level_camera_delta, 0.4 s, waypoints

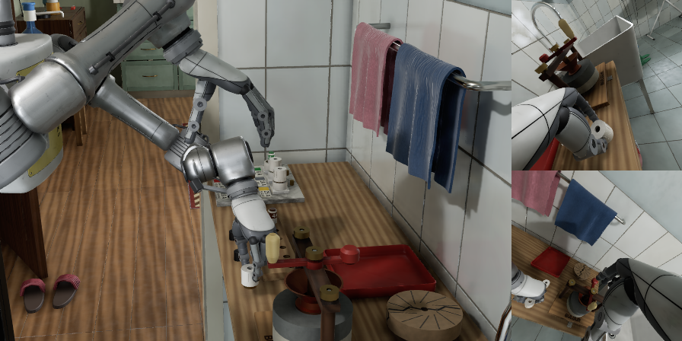R -47 324 1034, 0 100 0, 100 0 -4, 104, tips 9 -10 133, 25 112 135, 7 113 135, -11 113 131. L -10 653 1177, 0 100 0, -49 0 87, 16, tips 15 -28 134, 17 -72 135, 7 -47 73, -11 -44 65. Base. Camera 1492, 0 35 94, 100 0 0

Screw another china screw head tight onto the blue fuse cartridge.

R500500500500500500500 L496425539500483500486t501481495i502517495m500500496r500498496 B500500500
